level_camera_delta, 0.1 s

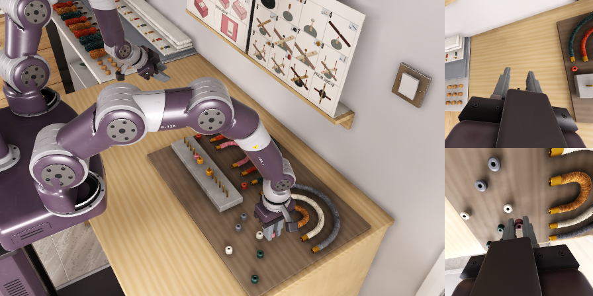R 135 919 673, 1 100 0, 86 -1 51, 18. L -201 770 1229, 49 72 49, 30 40 -87, 36. Base. Camera 973, 0 67 74, 100 0 0

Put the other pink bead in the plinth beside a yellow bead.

R470483541500500500494 L499500501500500500500 B500500500
